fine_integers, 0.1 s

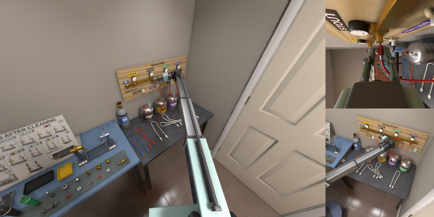R 1054 174 423, -1 97 -26, 17 -25 -95, 25. Head -4 38. Camera 41 165 865, 78 -5 -62, -6 -100 0
105353,17386,42294,-18273,-1634,-1056,2468,-634,6672

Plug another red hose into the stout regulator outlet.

105359,17379,42278,-18273,-1634,-1048,0,-664,6680
